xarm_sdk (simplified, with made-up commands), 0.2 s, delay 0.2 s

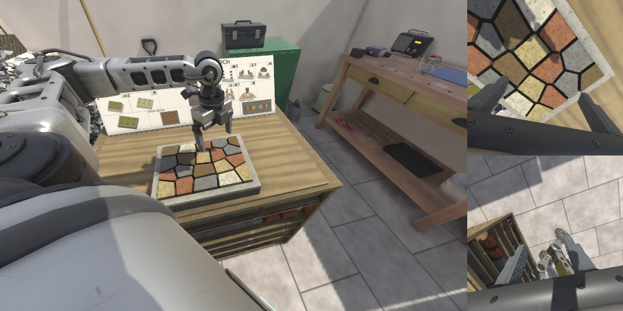R 345 -383 208, 0 0 -100, -72 -70 1, 58. L 378 328 163, 0 0 -100, 100 -7 0, 110. Base. Head 37 47. Camera 103 48 496, 54 41 -73, 60 -80 0
right.set_servo_cartesian([344.8, -383.2, 207.9, 179.7, 0.0, -45.7])
right.set_gripper_position(450)
left.set_servo_cartesian([378.2, 328.0, 162.7, 179.9, 0.1, 85.8])
left.set_gripper_position(850)
base.move(0.0, 0.0, 0.0)
head.move(37.1, 47.0)

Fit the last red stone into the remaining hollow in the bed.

right.set_servo_cartesian([344.8, -383.2, 208.0, 179.7, 0.0, -45.7])
left.set_servo_cartesian([345.7, 382.1, 206.4, 180.2, 0.3, 94.0])
